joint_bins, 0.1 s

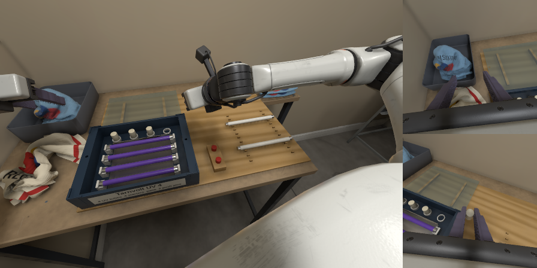R joints 97 58 -100 127 -139 69 79, 556 -221 950, 77 1 -64, 2 -100 0, 20. L joints 61 22 -31 82 -143 82 13, 712 190 984, 68 -18 -71, -25 -97 0, 70. Torso joints 304. Base. Head -28 47. Camera 141 -37 1272, 60 -32 -73, -47 -88 0

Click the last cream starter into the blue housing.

124 109 125 120 119 135 141 0 129 128 128 127 128 128 128 139 127 128 128 128 128 128
